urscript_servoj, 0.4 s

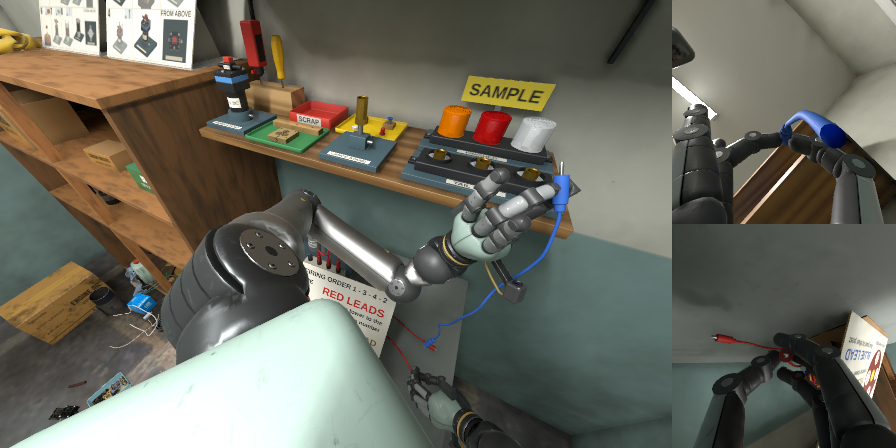R joints 8 14 -40 96 -55 -32 -69, 373 129 74, 6 74 -67, -99 15 7, 9, tips 0 -12 145, 23 -2 145, 0 15 147, -23 -3 144. L joints 45 55 -80 129 70 39 10, 396 145 669, 3 -35 93, 99 -9 -7, 6, tips 0 14 130, 23 -89 140, 0 -9 132, -23 -78 145. Torso joints 938. Base. Head 61 43. Camera 94 74 810, 35 64 -68, 88 -48 0
servoj([0.1369, 0.2395, -0.6991, 1.6805, -0.9529, -0.5580, -1.1989]) # right
rq_move(236) # right
set_thumb([0.000, -0.012, 0.145]) # right
set_index([0.023, -0.002, 0.145]) # right
set_middle([0.000, 0.015, 0.147]) # right
set_ring([-0.023, -0.003, 0.144]) # right
servoj([0.7889, 0.9648, -1.3990, 2.2594, 1.2256, 0.6882, 0.1693]) # left
rq_move(244) # left
set_thumb([0.000, 0.014, 0.130]) # left
set_index([0.023, -0.089, 0.140]) # left
set_middle([0.000, -0.009, 0.132]) # left
set_ring([-0.023, -0.078, 0.145]) # left
set_torso([0.938])
set_base([0.000, 0.000, 0.0000])
set_head([1.0672, 0.7516])

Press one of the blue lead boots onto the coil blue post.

servoj([0.1271, 0.3746, -0.5822, 1.9279, -1.1637, -0.5244, -0.9632]) # right
rq_move(255) # right
set_thumb([0.000, -0.004, 0.142]) # right
set_middle([0.000, 0.002, 0.142]) # right
servoj([0.7891, 0.9650, -1.3986, 2.2599, 1.2258, 0.6874, 0.1694]) # left
rq_move(255) # left
set_thumb([0.000, -0.005, 0.116]) # left
set_index([0.023, -0.089, 0.141]) # left
set_middle([0.000, 0.017, 0.113]) # left
set_ring([-0.023, -0.077, 0.145]) # left
set_base([0.000, 0.000, 0.0001])
set_head([1.0649, 0.7514])
